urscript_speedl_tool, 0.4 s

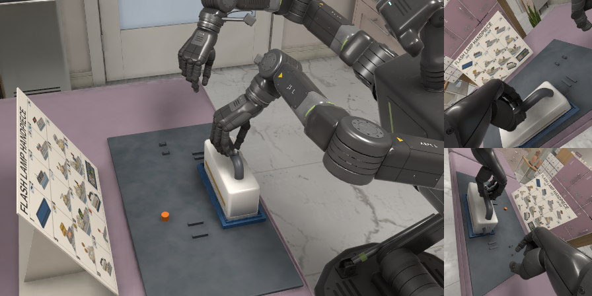R -30 769 1303, 0 100 0, -51 0 -86, 12, tips 15 28 124, 15 67 126, 6 43 74, -10 40 66, -21 39 60. L 44 802 1086, 3 100 -3, 98 -2 19, 14, tips 16 -31 124, 20 -61 125, 5 -60 126, -12 -57 121, -28 -56 109. Camera 950, 2 60 80, 100 -3 0

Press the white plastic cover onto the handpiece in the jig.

speedl(in_tool([0.002, 0.003, 0.001, 0.00, 0.00, -0.02]), a=5) # right
rq_move(186) # right
set_thumb([0.000, -0.021, 0.000]) # right
set_index([0.000, 0.024, 0.000]) # right
set_middle([0.000, 0.000, 0.000]) # right
set_ring([0.000, 0.000, 0.000]) # right
set_little([0.000, 0.000, 0.000]) # right
speedl(in_tool([0.000, 0.001, 0.001, 0.00, 0.00, 0.00]), a=5) # left
rq_move(216) # left
set_thumb([-0.009, 0.090, 0.040]) # left
set_index([0.002, -0.052, 0.020]) # left
set_middle([-0.001, -0.031, 0.014]) # left
set_ring([-0.001, -0.012, 0.003]) # left
set_little([0.000, -0.004, 0.000]) # left
